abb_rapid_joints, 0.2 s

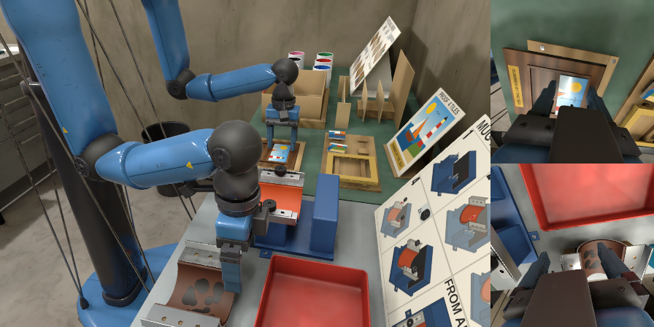R joints 17 3 111 0 -114 -17, 423 -321 76, 0 0 -100, 0 -100 0, 94. L joints -3 0 107 0 -106 91, 428 195 30, -1 0 -100, 100 -4 -1, 60. Torso joints 699. Base. Camera 531 -711 521, -20 83 -52, 98 22 -3
T_ROB_R: MoveAbsJ [17.1,2.8,111.5,0.0,-114.2,-17.1], vmax, fine, tool0;
T_ROB_R: g_MoveTo 94.0;
T_ROB_L: MoveAbsJ [-3.2,-0.4,106.5,0.3,-106.4,90.9], vmax, fine, tool0;
T_ROB_L: g_MoveTo 60.4;
Set_torso [699.4];
Set_base [0.0,0.0,0.0];

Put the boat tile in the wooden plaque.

T_ROB_L: MoveAbsJ [-3.0,0.4,107.8,0.3,-108.4,90.7], vmax, fine, tool0;
